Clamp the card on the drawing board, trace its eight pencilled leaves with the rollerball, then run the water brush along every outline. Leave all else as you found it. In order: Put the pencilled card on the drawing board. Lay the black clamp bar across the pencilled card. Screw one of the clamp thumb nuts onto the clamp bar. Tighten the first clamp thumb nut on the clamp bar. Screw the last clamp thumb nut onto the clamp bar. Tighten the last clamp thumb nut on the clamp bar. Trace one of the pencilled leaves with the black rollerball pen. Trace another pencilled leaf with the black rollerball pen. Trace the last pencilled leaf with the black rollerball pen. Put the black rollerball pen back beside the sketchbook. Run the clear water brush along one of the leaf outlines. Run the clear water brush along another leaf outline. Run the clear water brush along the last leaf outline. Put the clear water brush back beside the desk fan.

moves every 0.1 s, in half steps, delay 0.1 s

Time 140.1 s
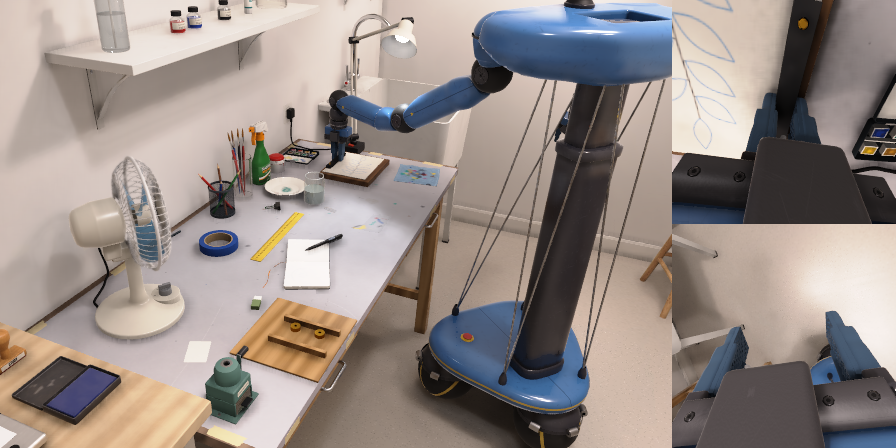C529 R729702788509590543584516448080e711693698 L506718773500600500408500539017e561655715

L500502500
hold
L500492500
L500484500
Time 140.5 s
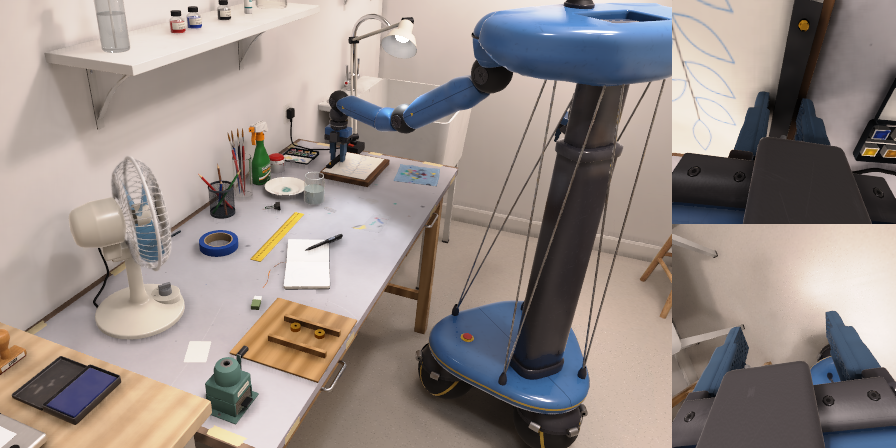C529 R729702788509590543584516448080e711693698 L506718772500600500408500539030e561655715

L500468500
L500452500
L500438500
L500428500
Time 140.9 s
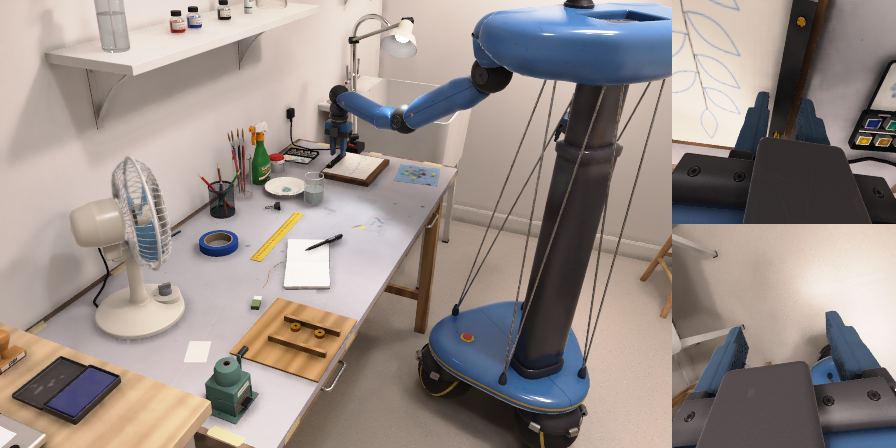C529 R729702788509590543584516448080e711693698 L506712772500600500408500539030e561656714

L500430500
L500440500
L500458500
L500474500
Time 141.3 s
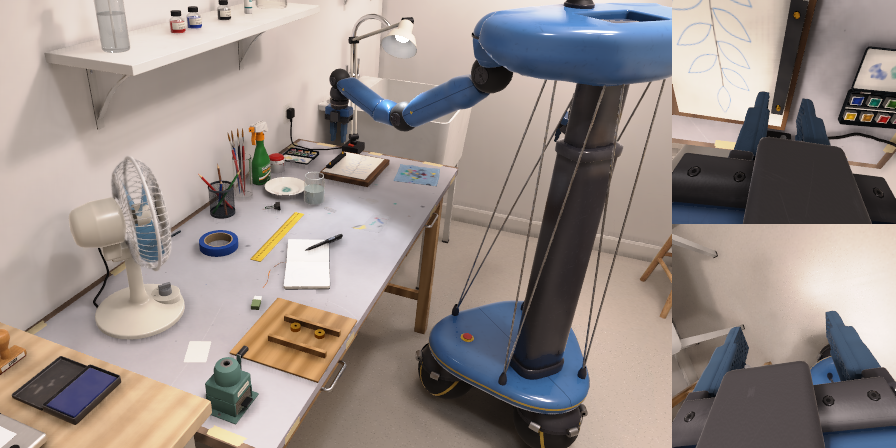C529 R729702788509590543584516448080e711693698 L506697772500600500408500539030e560654716

hold
hold
hold
B498502505
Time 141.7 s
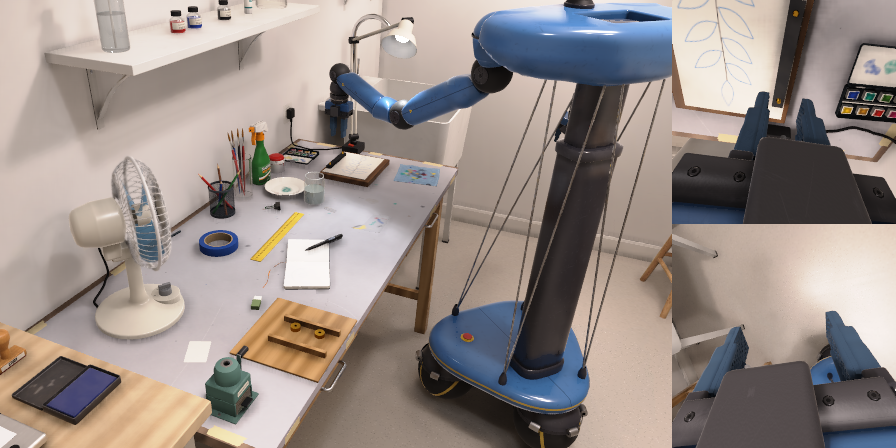C529 R729702788509590543584516448080e711693698 L506694773500600500408500539030e560653716

B492507517
L500498496 B484515533
B476522548
B471526559
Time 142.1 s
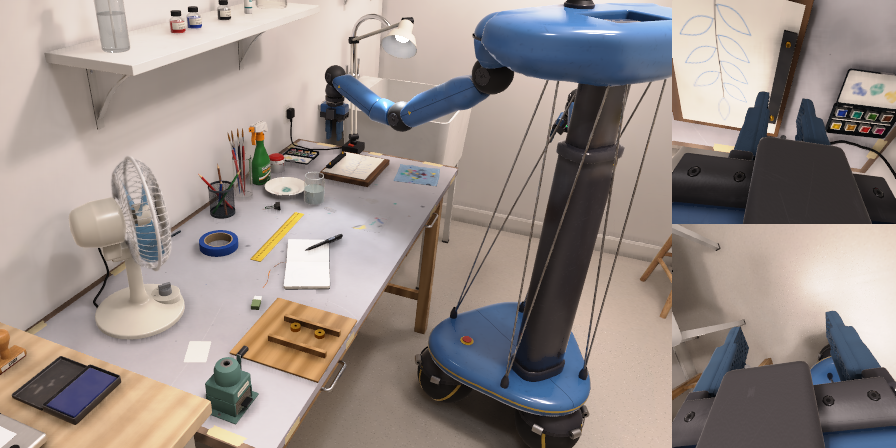C529 R722703788506590542586516452080e707693696 L499694761500600499406500535030e556653706

L496500492 B468528565
B467528567
B469526563
B473523555
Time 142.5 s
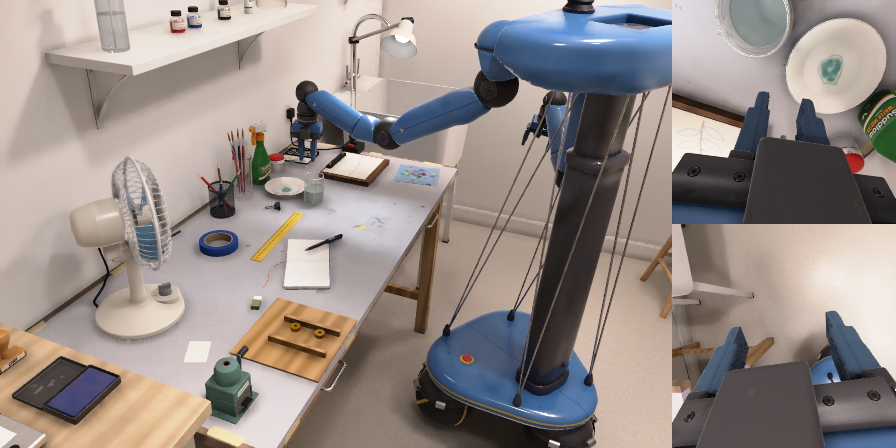C529 R691702777498590544594516470080e695693685 L478694707500600500401500516030e544653665

B479518543
B487512529
B495505513
hold
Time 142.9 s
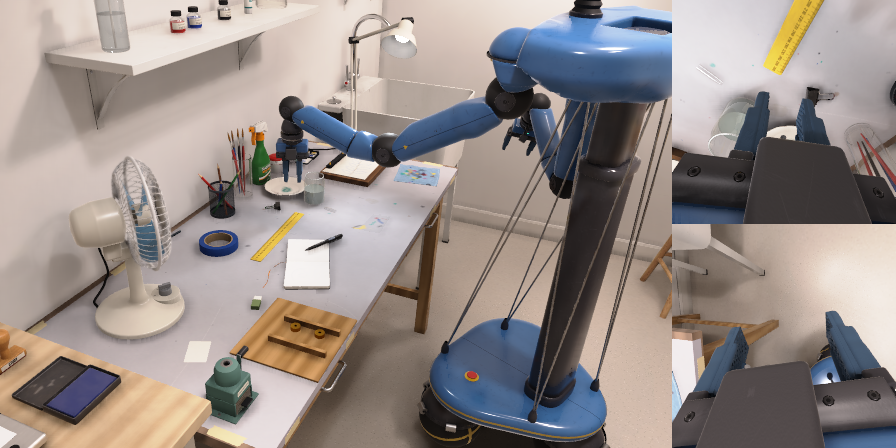C529 R672701766492590543597516483080e688693676 L470694667500600501400500502030e541653636

hold
hold
hold
hold
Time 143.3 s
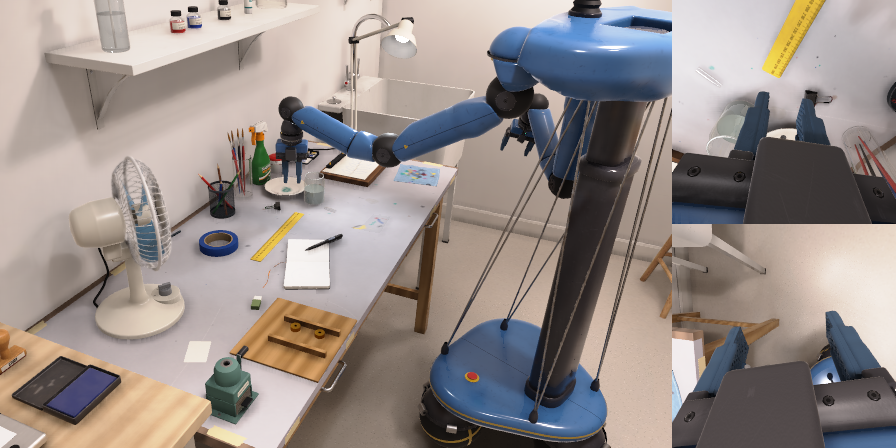C529 R671702767492590542597516483080e688693676 L470694669500600500400500502030e541653636

hold
hold
hold
hold
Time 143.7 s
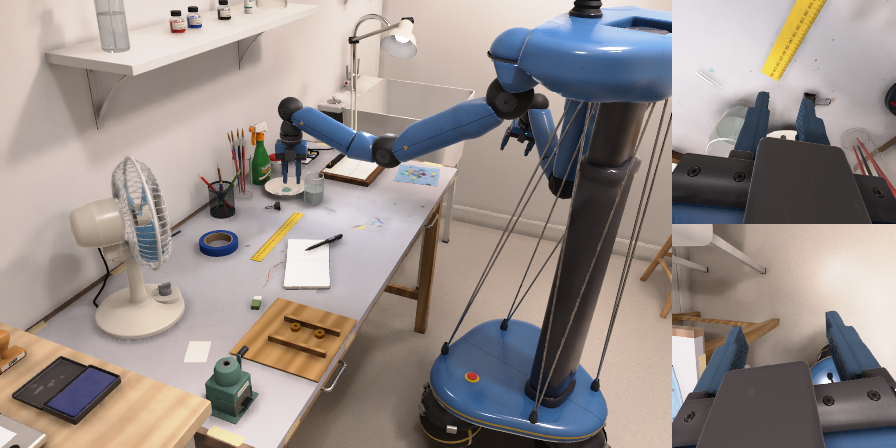C529 R671702766492590543597516484080e688693676 L470694667500600500400500502030e541653635

L500500488502500502500
L501500474504502504500
L503502454508502508500
L502502436512504514503
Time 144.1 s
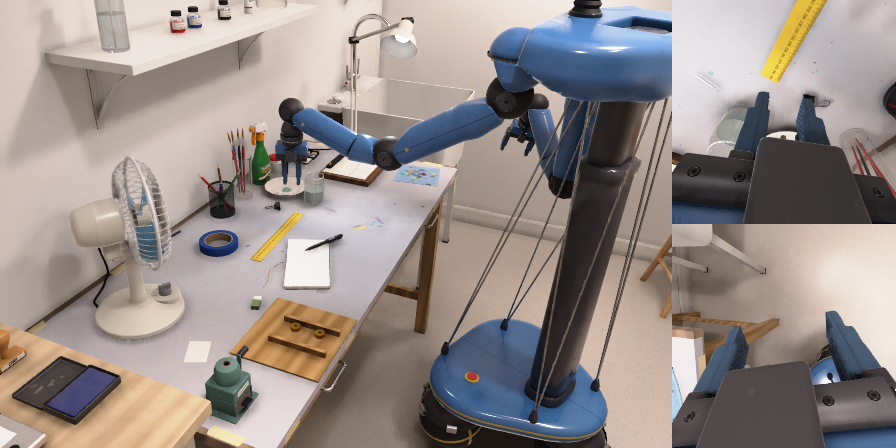C529 R671702767492590543597516484080e688693676 L470694665499600502400499502030e542655634

L504504418514506516500
L503504408514508516504
L503504402514508516500
L503506402512508516500
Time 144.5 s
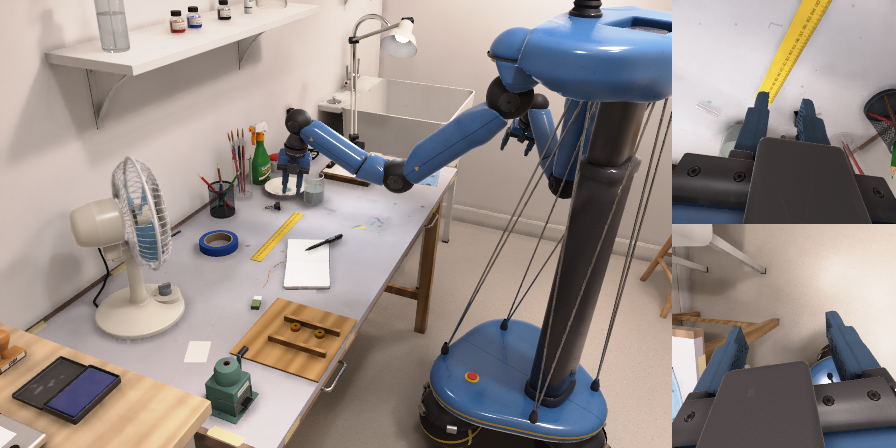C529 R671702767492590543597516484080e688693676 L471695648488598512401487506035e549668621

L505506402508508512500
L505508404506508510500
L505508402504508508500
L507508402502508506500
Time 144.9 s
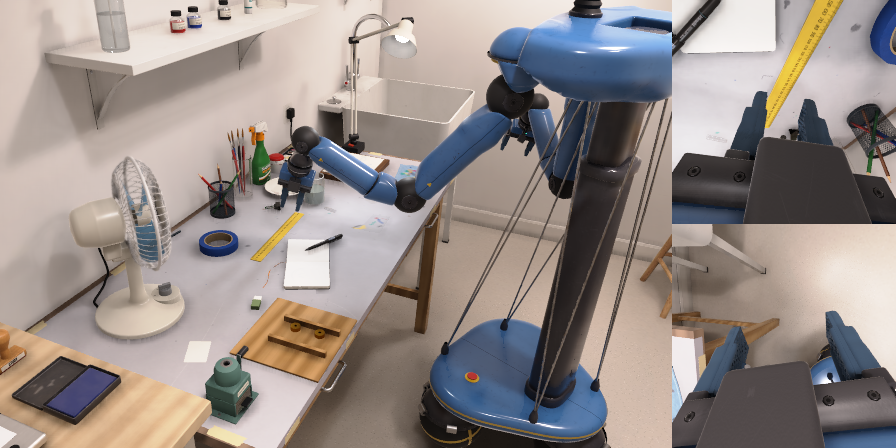C529 R671702767492590543597516484080e688693676 L472696626479595521403476510034e556675608

L507510400500508504500
L507510400500508502500
L509510400498508502500
L509510400496508500500
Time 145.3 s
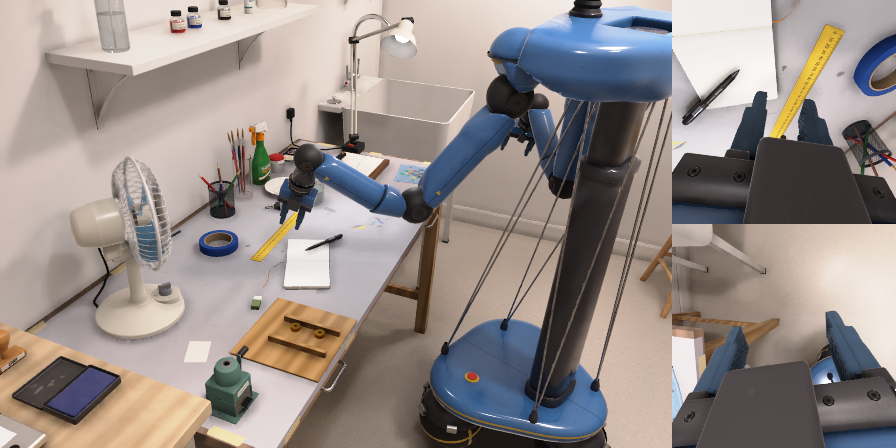C529 R671702767492590543597516484080e688693676 L473698604477594524405473516034e559677598

L509512400494508498500
L507512400492508496500
L509512398488508494500
L511512398486508490500
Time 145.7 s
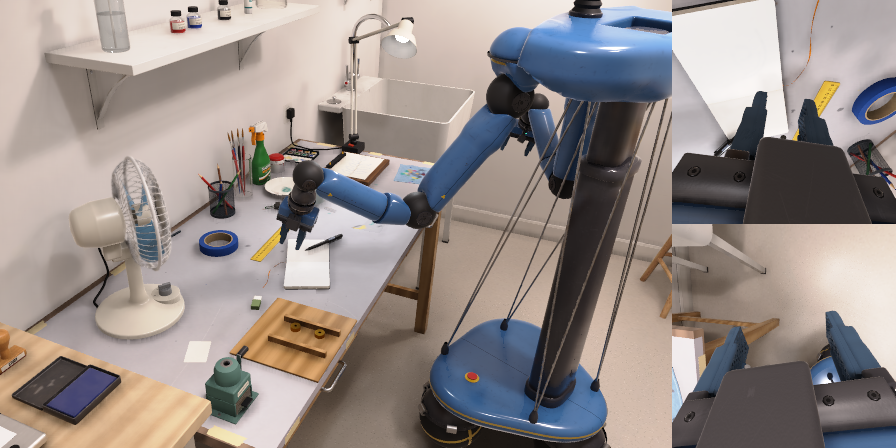C529 R671702767492590543597516484080e688693676 L475701582479595522406474523034e558675589

L511514398484508486500
L511514396482508487500
L511514396482508487500
L511514398484508484500
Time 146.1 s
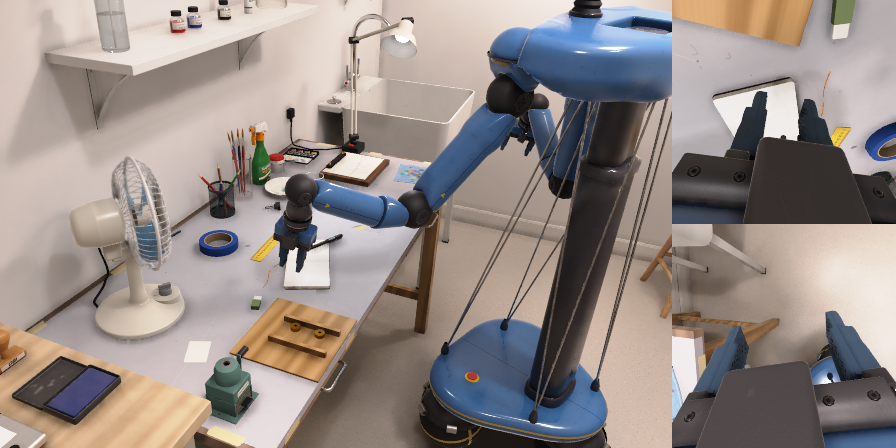C529 R671702767492590543597516484080e688693676 L478704559489599511406486532034e555670581

L511512398486506488500
L509510400488506492500
L509508410492506494500
L508506424
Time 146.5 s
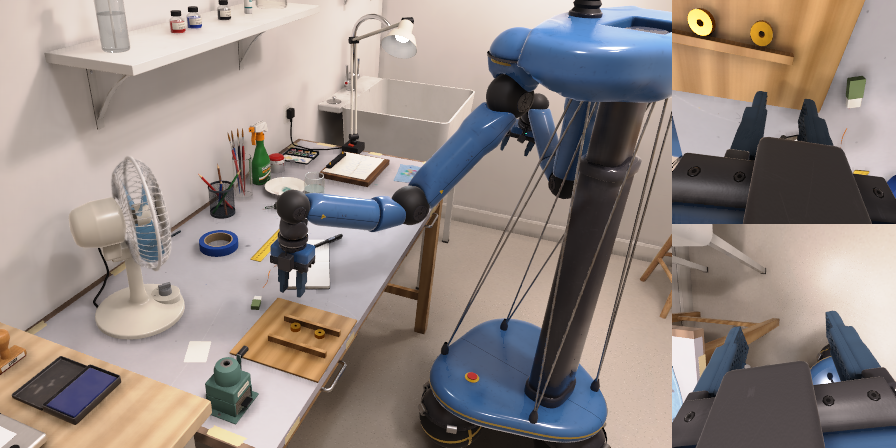C529 R671702767492590543597516484080e688693676 L480707536498600502407498538034e550663572

L504506448498502500500
L501504470
L500502486
hold
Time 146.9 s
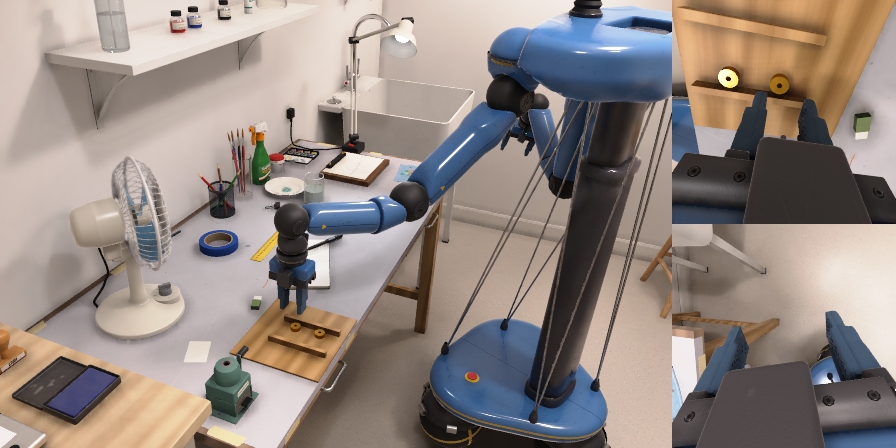C529 R671702766492590543597516484080e688693676 L481708523500600500408500540034e549657566

hold
L502508500
L502518500
L504530500
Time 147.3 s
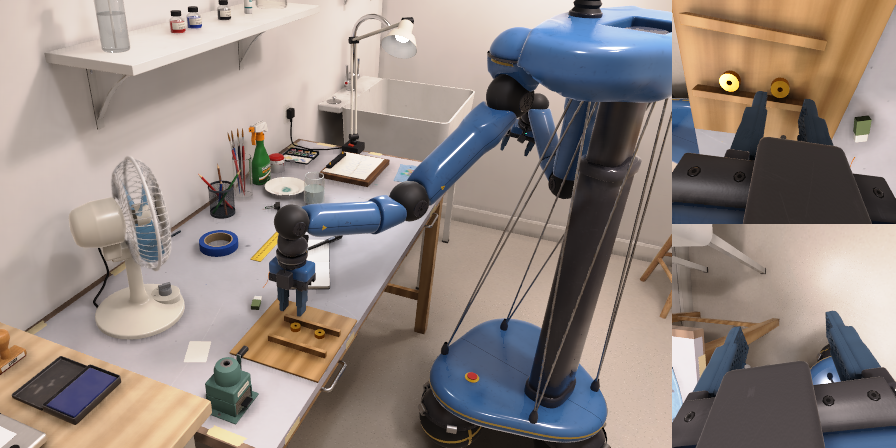C529 R671702767492590543597516484080e688693676 L482709523500600500408500540034e549657566

L504540500
L504542500
L502536500
L502526500
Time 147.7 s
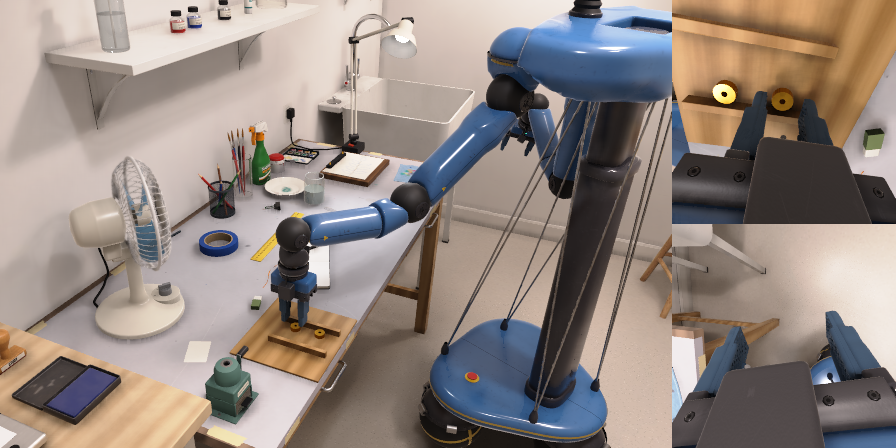C529 R671702767492590543597516484080e688693676 L482717523500600500408500540034e550658566

L500518500500500500500
L500512500
L498504500
L500502500
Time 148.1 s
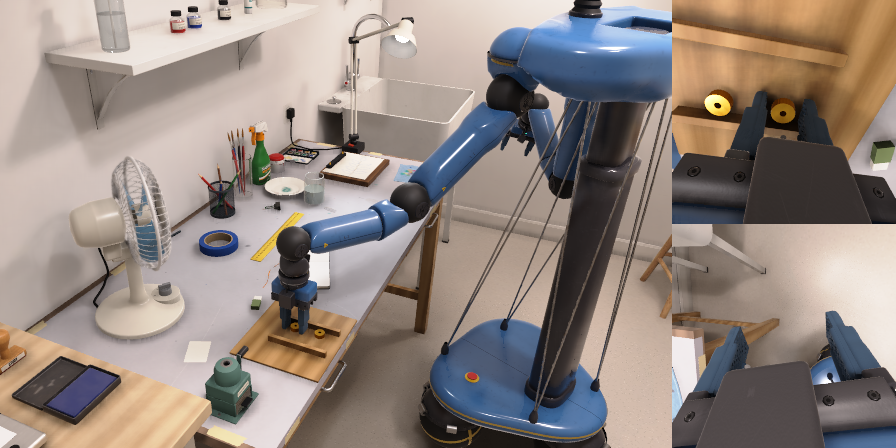C529 R671702767492590543597516484080e688693676 L482722523500600500408500540034e550658566

hold
hold
L500500500500500500466
hold
hold
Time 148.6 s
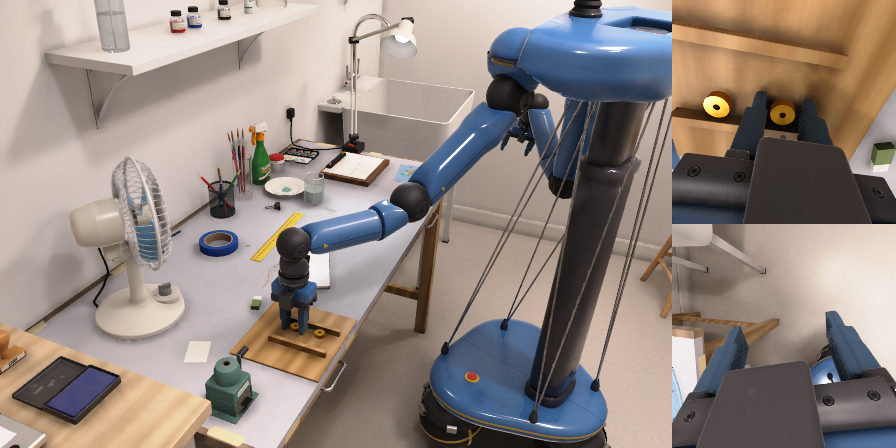C529 R671702767492590543597516484080e688693676 L482722523500600500408500540032e550658566

hold
hold
hold
L502490500
L502480500
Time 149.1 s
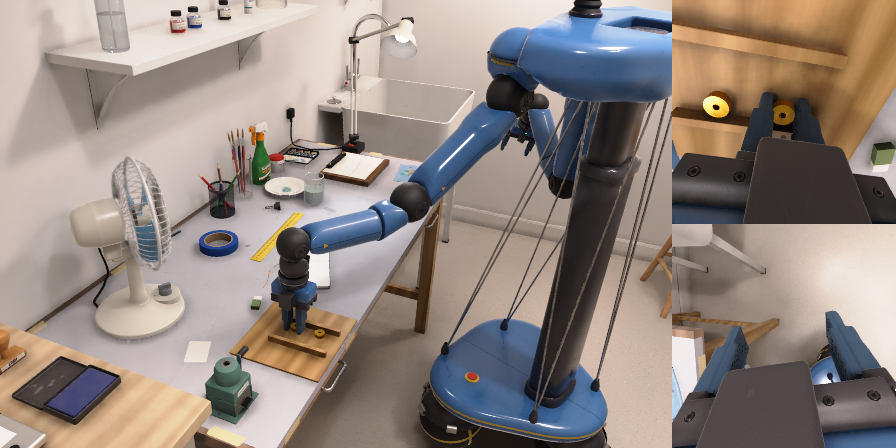C529 R671702766492590543597516484080e688693676 L482722523500600500408500540023e550658566

L500464502
L498444502502500502500
L498424500504500504500
L500412500506500504500
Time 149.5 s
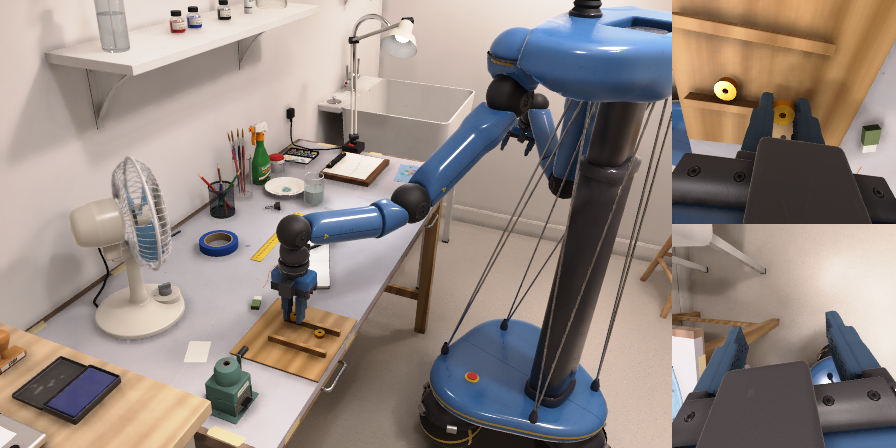C529 R671702767492590543597516484080e688693676 L482713523499600501408498540023e550659566

L500414500506500504500
L500428502504500504500
L500448500502500502500
L500468500502500502500
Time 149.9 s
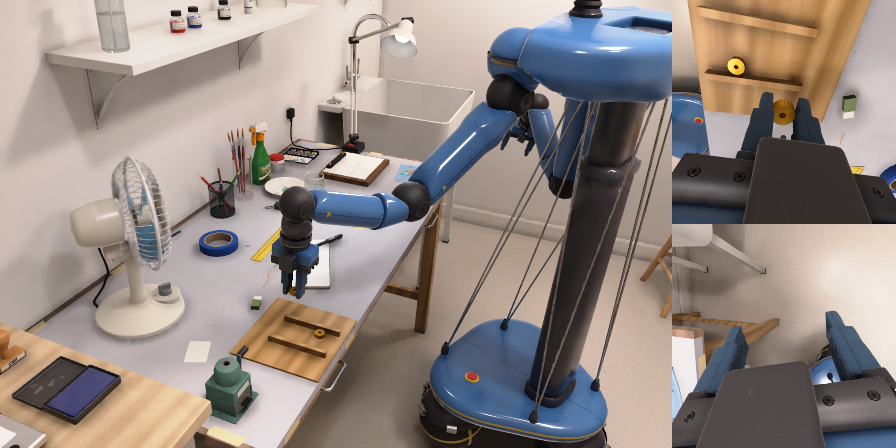C529 R671702766492590543597516484080e688693676 L482695523495600504408494540023e550656564

L500486500
hold
hold
B502498497
B508491487
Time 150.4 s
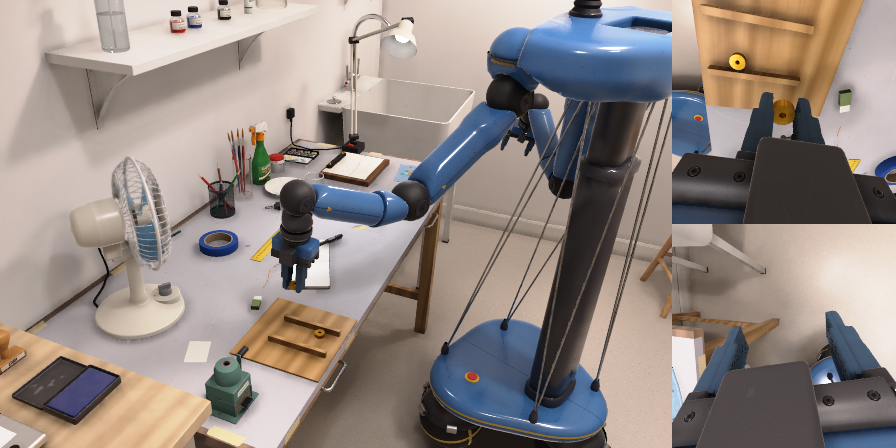C529 R671702766492590543597516484080e688693676 L482693523495600505408493540023e549655563

B516480473
B523470460
B529462450
B534457443
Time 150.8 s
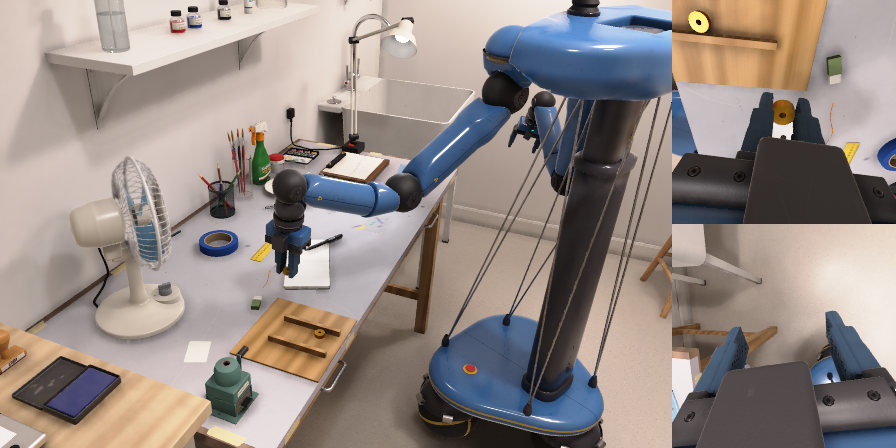C529 R682701774496590544596516476080e693693684 L476694545495600506412493546023e546655582

B535454440
B534455440
B532458442
B528463449
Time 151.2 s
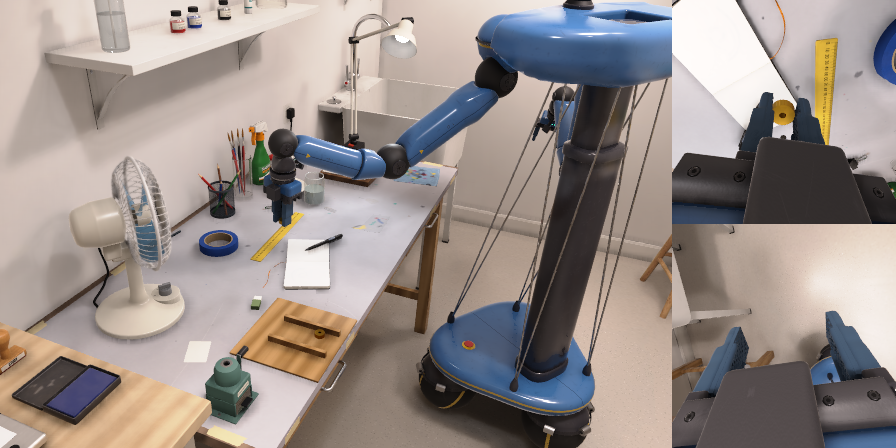C529 R713702794503590543590516459080e706693702 L468693607496600506422494562023e543655628

B523470459
B517479471
B509489484
hold
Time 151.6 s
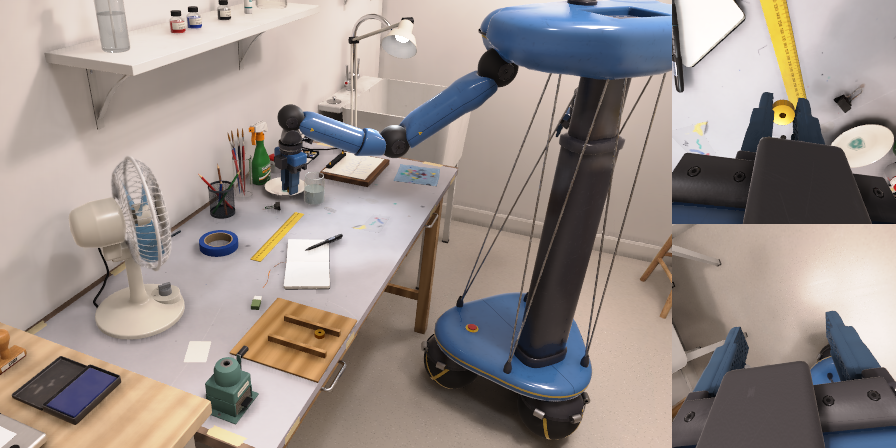C529 R737703804508590542584516448080e718693713 L470692651497600506430494572023e547656661

L496504492
hold
hold
hold
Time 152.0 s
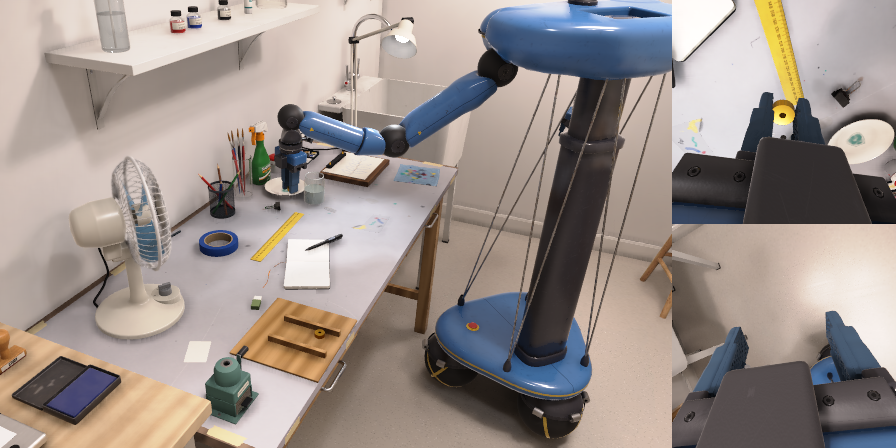C529 R738701803509590543583516447080e719693713 L470693651497600507431493572023e547655663

hold
hold
hold
hold
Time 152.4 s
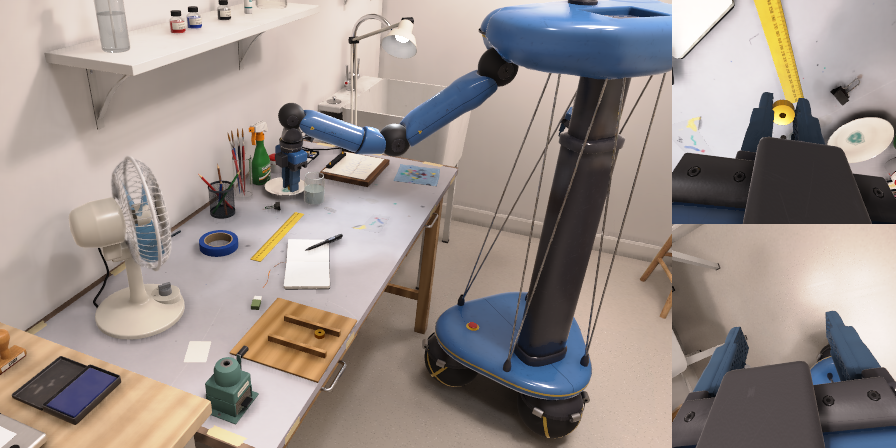C529 R738702804509590542583516447080e719693714 L470692652497600506431493572023e547655663

hold
L502498506504500502500
L502498512508500504500
L505498520514498506500
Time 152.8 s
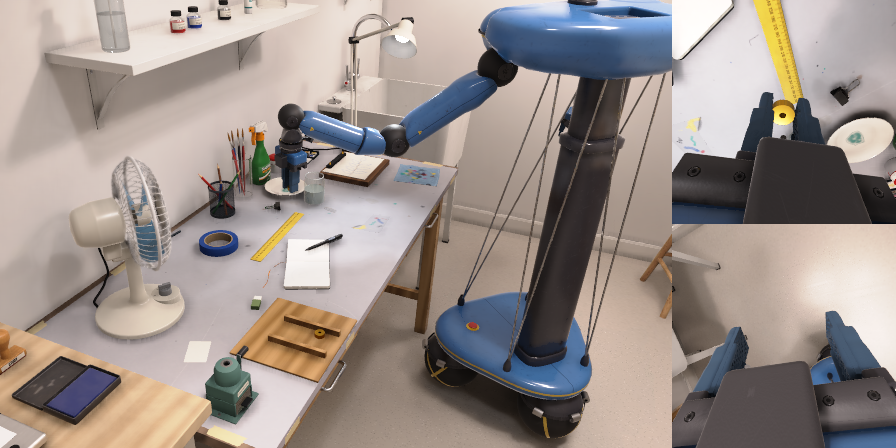C529 R738702804509590542583516447080e719693714 L470693652496600508431492572023e548656663

L507498530522496507500
L511498546528492509500
L514498560530488507500
L518500569530484505500
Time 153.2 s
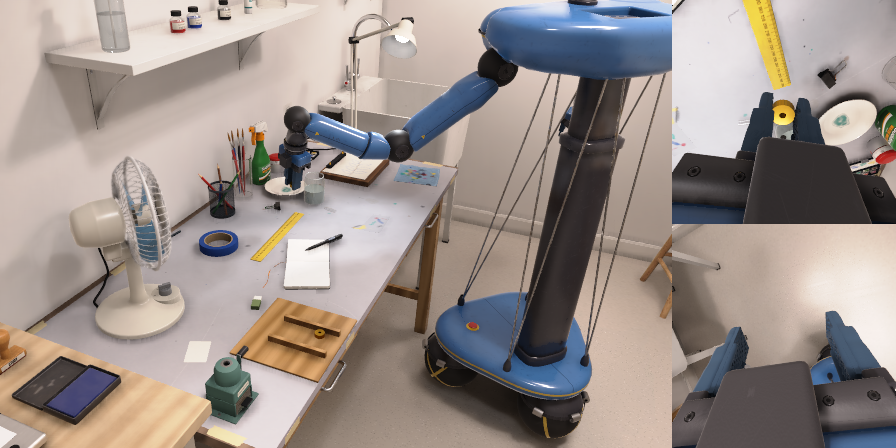C529 R738702803509590543583516447080e719693714 L472692659490597522429477567023e551660662

L518500573530482503500
L520496577530480503500
L522492579530480501500
L525488585526478497500
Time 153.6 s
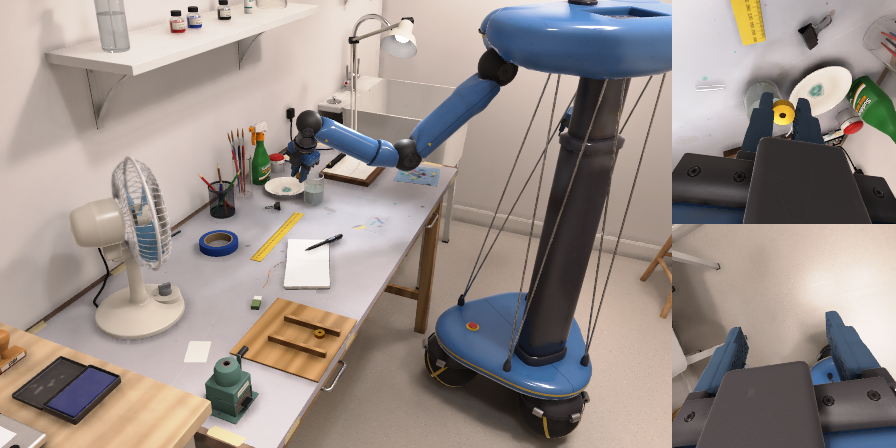C529 R738702804509590542583516447080e719693714 L476692675483589542422462550023e559669665

L527488591522476491500
L531494595514476488500
L531500595506474484500
L531512593497474482500
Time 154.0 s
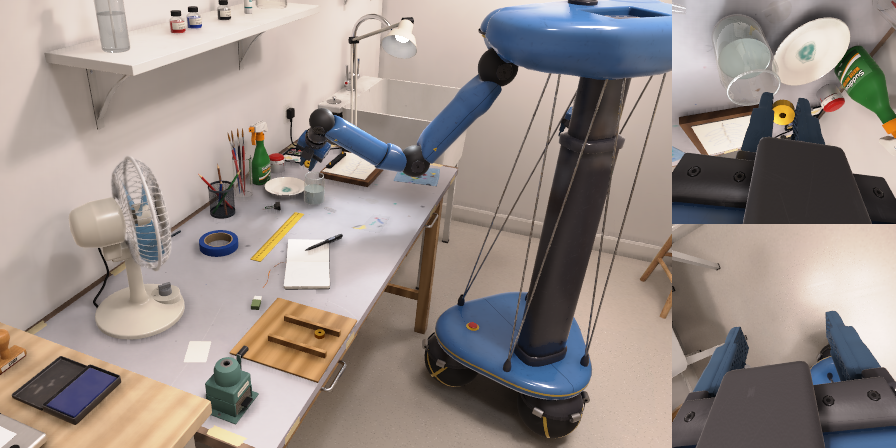C529 R738702804509590543583516447080e719693714 L481690695478583552413460529023e566676672

L531526587491476480500
L530536581487476478500
L528538579483476478500
L528536577481476481500
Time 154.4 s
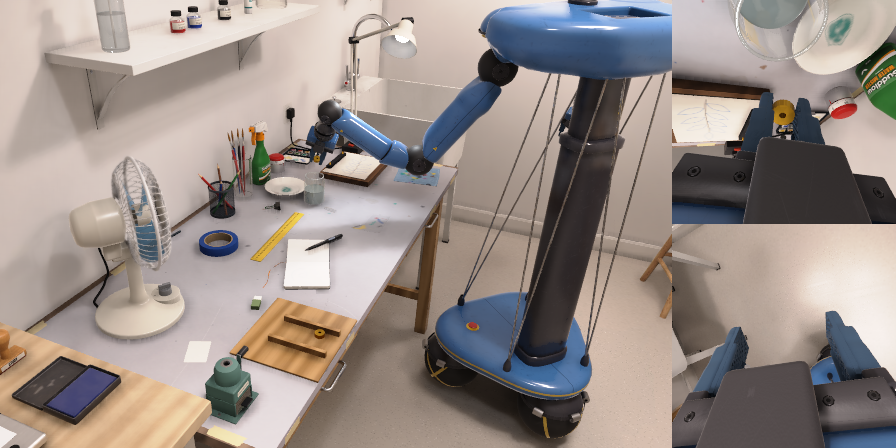C529 R738702804509590542583516447080e719693714 L488695715482589543404475512023e570678682

L530530579481476483500
L530522581481474483500
L530516581482474485500
L530514581482474485500
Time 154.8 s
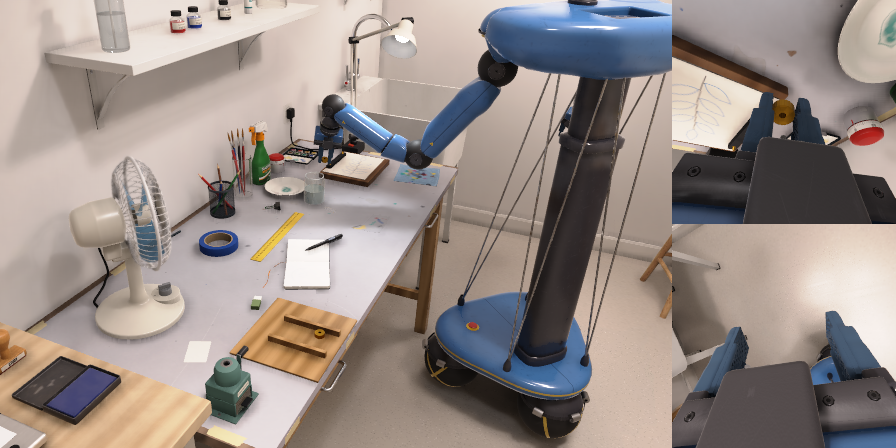C529 R738702804509590542583516447080e719693714 L495702733489596527401490496023e571677694

L533512583482472487500
L533510587482470489500
L533508589484470488500
L533506591486472490500
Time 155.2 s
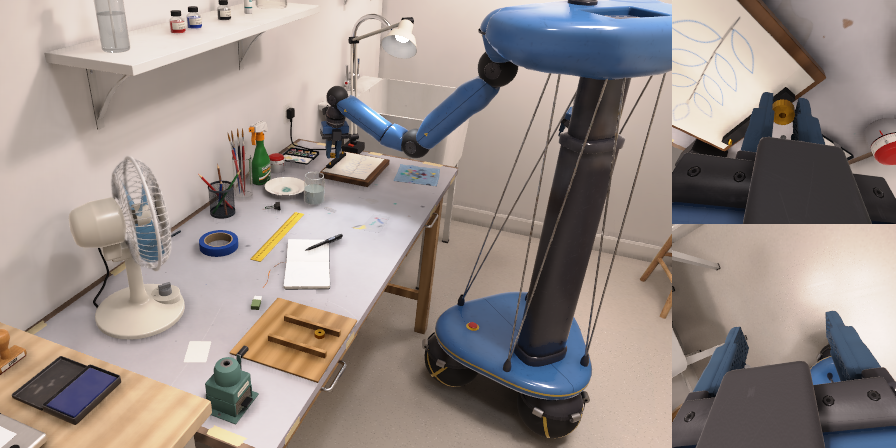C529 R738702804509590542583516447080e719693714 L502705751495599510403498476023e570672707

L531506591488474494500
L529508583494478496500
L524510571498484498500
L518510549500492500500
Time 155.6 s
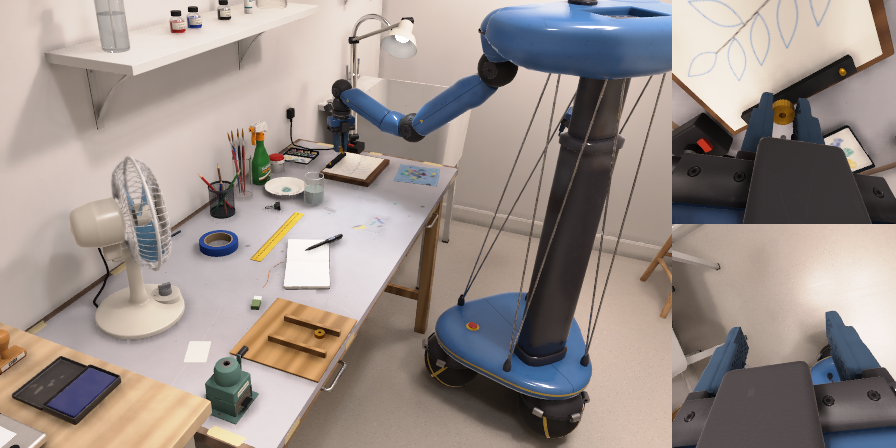C529 R738702804509590542583516447080e719693714 L508707771500600501410500457023e569664720

L511508530500496500500
L504506512
hold
hold
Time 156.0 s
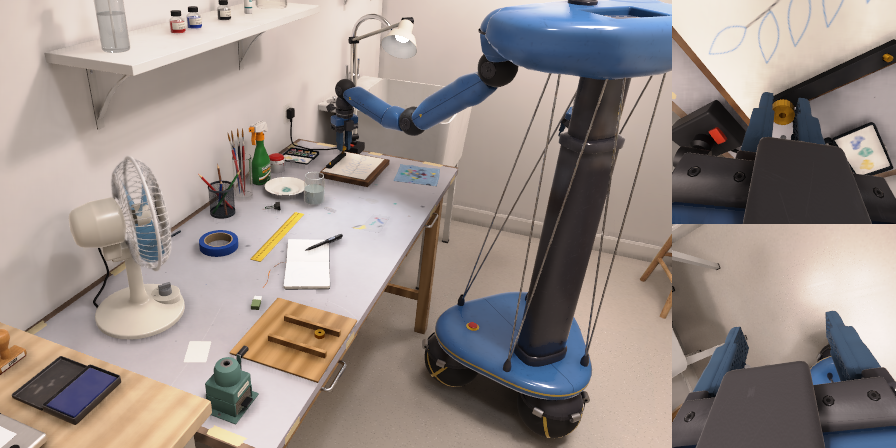C529 R738702804509590542583516447080e719693714 L511709779500600500412500453023e569661725

hold
L500500500
L500502502
L500504506
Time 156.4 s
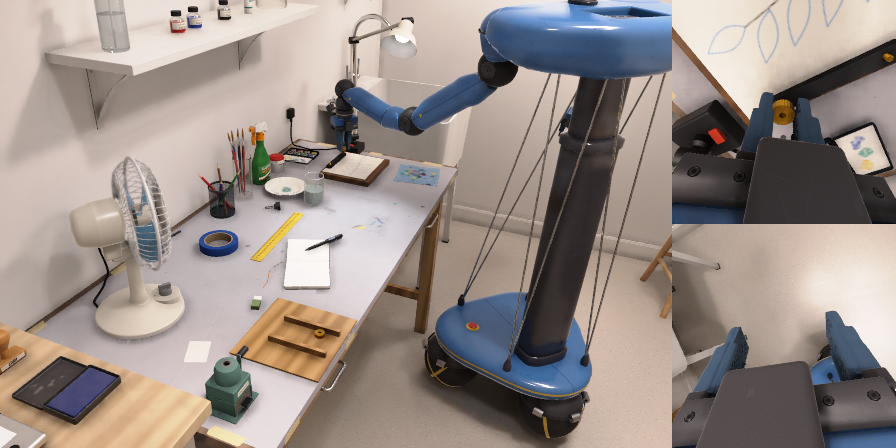C529 R738702804509590542583516447080e719693714 L511710779500600500412500453023e569661725

L500506508
L500508510
L500508510
L500508508
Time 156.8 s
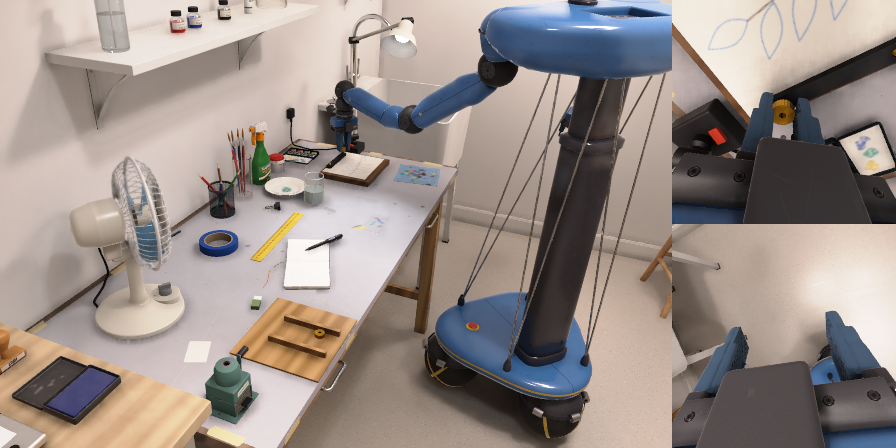C529 R738702804509590542583516447080e719693714 L511711781500600500412500453023e569660726

L500508504
L500506502
L500504500
L500504500
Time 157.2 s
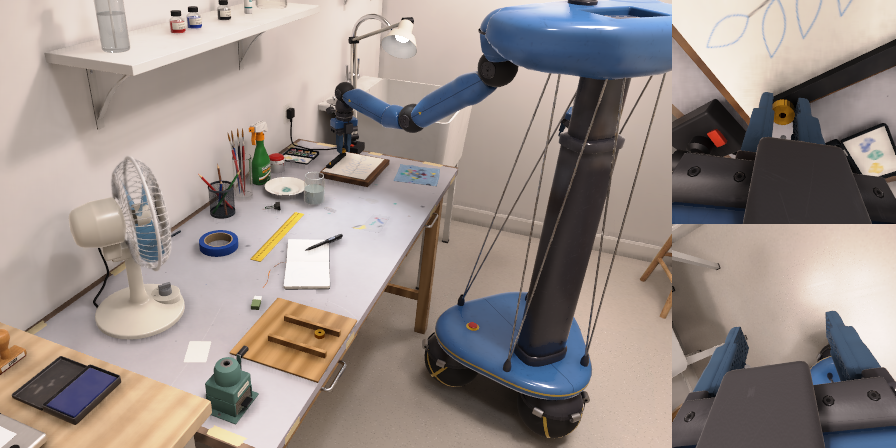C529 R738702804509590542583516447080e719693714 L511713782500600500412500453023e568659727

L500504500
L500502500
L500500500500504500500
L500500500500524500500
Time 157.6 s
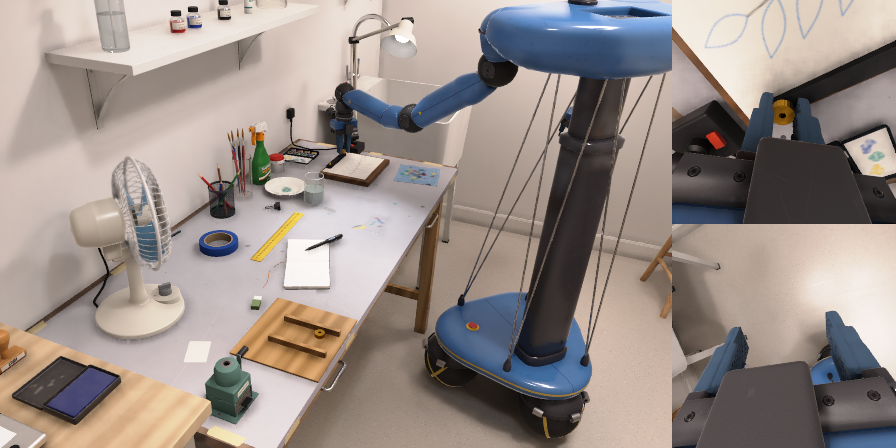C529 R738702804509590542583516447080e719693714 L511714782500600500411500454023e568659727

L498500500500550500500
L498500500500580500500
L496500500500604500500
L496500500500612500500
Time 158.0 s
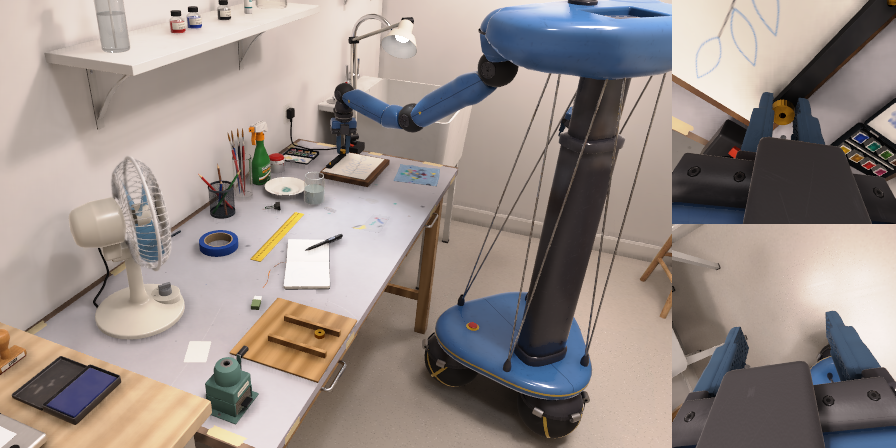C529 R738702804509590543583516447080e719693714 L510714782500600500400500499023e568659727

L496500500500614500500
L498500502500614500500
L498500502500614500500
L498500504500616500500
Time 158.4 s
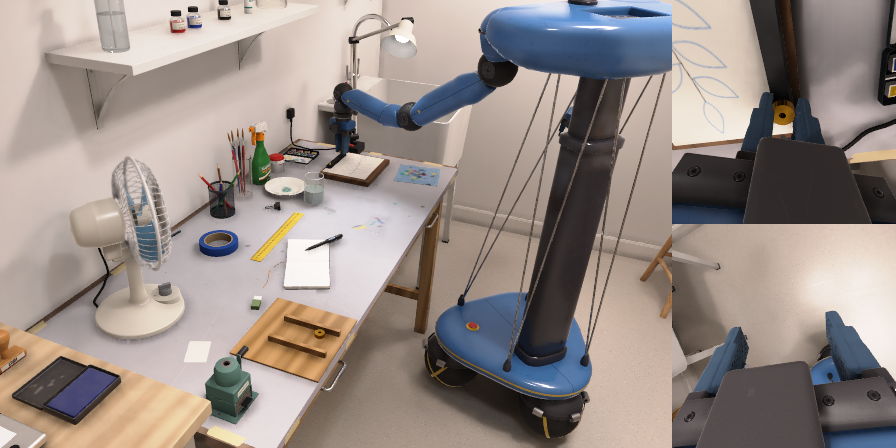C529 R738702804509590542583516447080e719693714 L509714782500600500435500576023e567658727

L500500504500616500500
L500500504500614500500
L502500504500614500500
L502500502500614500500
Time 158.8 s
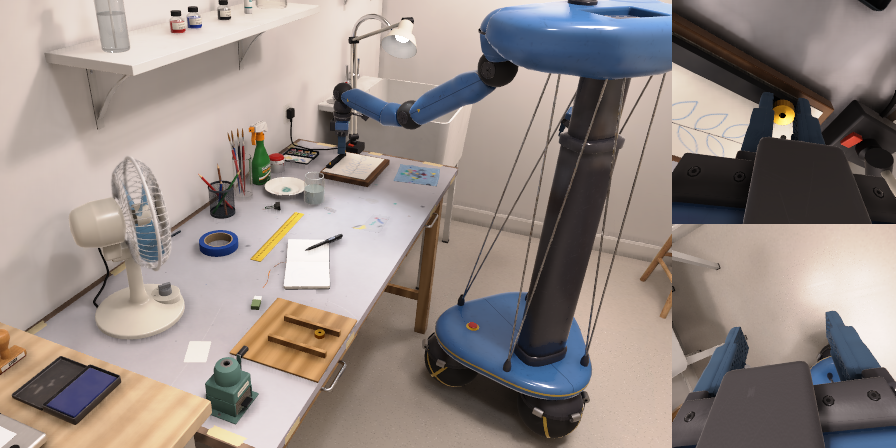C529 R738702804509590542583516447080e719693714 L509714783500600500516500599023e567657728

L504500502500616500500
L504500502500616500500
L504500500500614500500
L504500500500614500500
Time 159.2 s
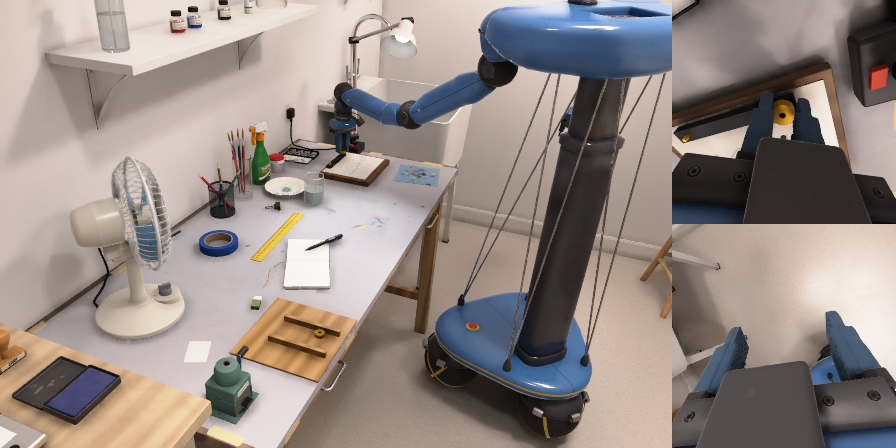C529 R738702804509590542583516447080e719693714 L510714784500600500586500551023e567657728

L504500500500616500500
L504500498500614500500
L504500498500614500500
L504500496500614500500
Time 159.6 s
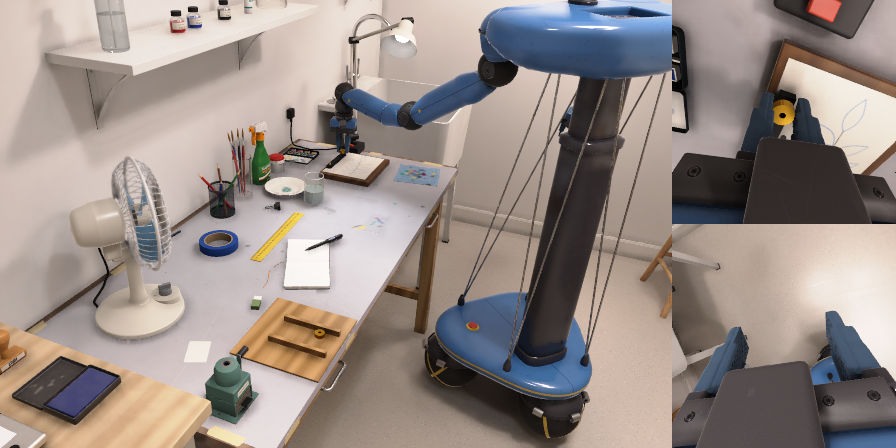C529 R738702804509590542583516447080e719693714 L511714784500600501594500466023e568657728

L504500496500616500500
L502500494500616500500
L502500494500614500500
L500500494500614502500
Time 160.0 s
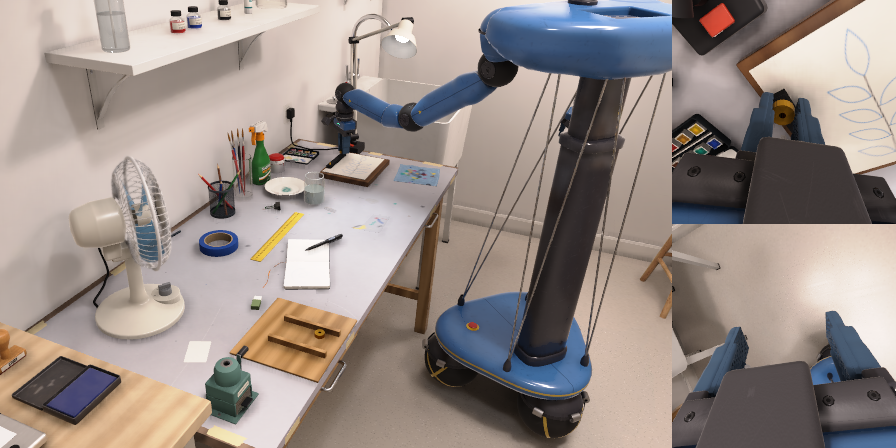C529 R738702804509590542583516447080e719693714 L511714783500600500534500406023e568658727

L500500494500610502500
L498500496500590500500
L498500496500566500500
L498500498500536500500
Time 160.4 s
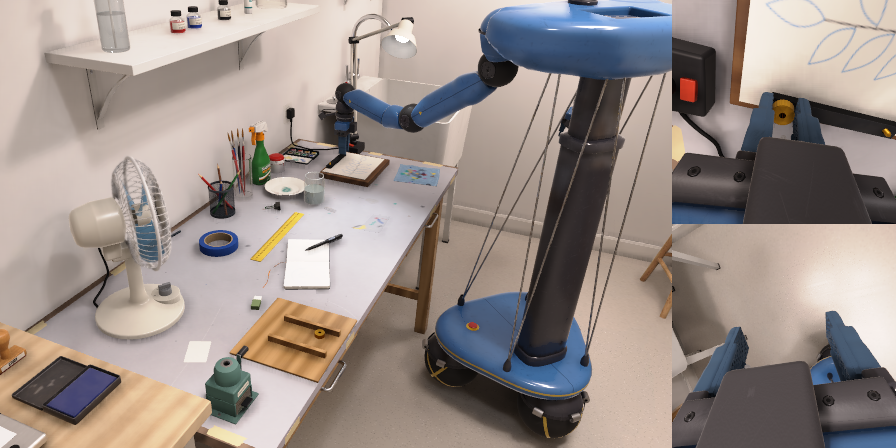C529 R738702804509590542583516447080e719693714 L511714782500600500462500408023e569659727

hold
hold
L500500500500500500510
hold
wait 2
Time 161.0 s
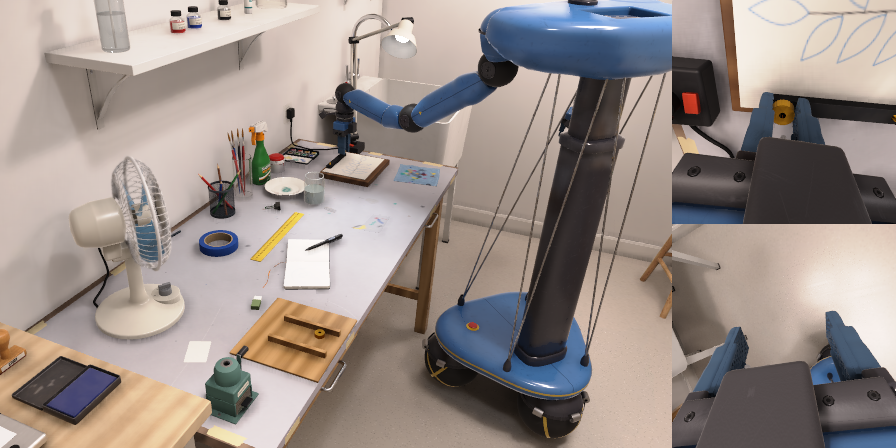C529 R738702804509590542583516447080e719693714 L511714782500600500452500412023e569659727

hold
hold
L500498500500494500500
L496498502500474500500
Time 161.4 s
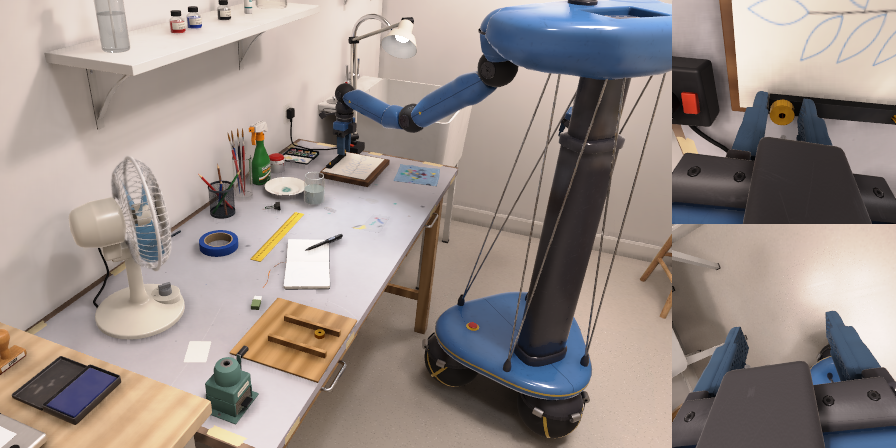C529 R738702804509590542583516447080e719693714 L511714782500600500453500412033e569659727

L494498502500450500500
L496498502500420500500
L498500502500396500500
L500500500500386500500
